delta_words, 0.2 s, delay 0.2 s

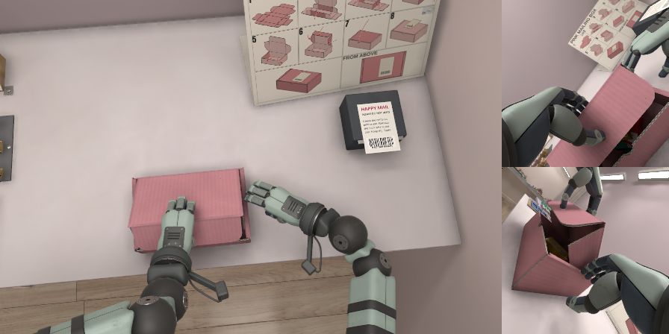R 26 917 166, -47 85 22, -72 -52 46, 45, tips 12 11 104, 18 69 106, 4 68 105, -11 68 102. L -109 836 117, 0 97 25, 0 25 -97, 47, tips 13 -9 105, 18 -69 105, 3 -68 105, -10 -66 103. Base. Camera 1785, 1 97 26, 100 -1 0

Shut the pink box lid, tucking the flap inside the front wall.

R left 1 down 6 near 1 tipnear 1 tipright 1 close 15t500500500i499491499r500500500 L left 2 down 12 away 1 tipaway 11 close 20t500492499i499506500m500504499r500503499
